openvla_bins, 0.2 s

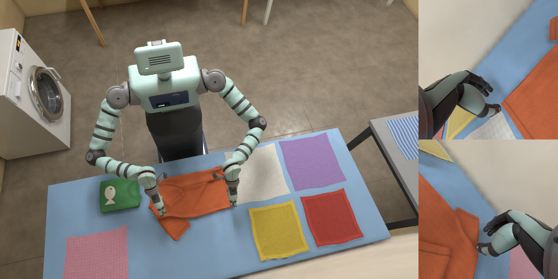R -227 331 1216, 4 55 83, 34 78 -53, 27, tips 13 20 104, 18 60 105, 3 60 105. L 107 295 1248, 0 44 90, -21 -88 43, 29, tips 13 -19 105, 18 -61 105, 3 -60 105. Base. Camera 2147, 0 -43 -90

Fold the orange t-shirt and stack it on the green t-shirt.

142 149 123 135 123 122 87 128 125 128 128 129 128 128 129 128 129 132 132 130 127 127 89 128 128 128 128 128 128 128 128 128 128 128 128
